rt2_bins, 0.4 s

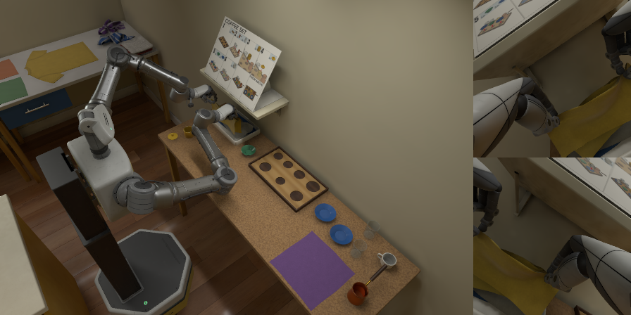R 751 71 160, 52 6 -85, 85 0 52, 0, tips 17 42 134, 18 58 135, 7 48 67, -11 46 61. L 754 248 160, 52 -9 -85, -85 4 -52, 0, tips 17 -41 133, 19 -57 134, 7 -48 68, -12 -47 60. Base. Camera -69 -1062 1360, 40 54 -74, 79 -61 -1

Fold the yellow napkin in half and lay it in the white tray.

0 132 137 123 129 130 128 255 128 128 128 128 128 128 128 128 128 128 128 128 131 134 118 128 131 128 255 128 128 128 128 128 128 128 128 128 128 128 128 128 128 128
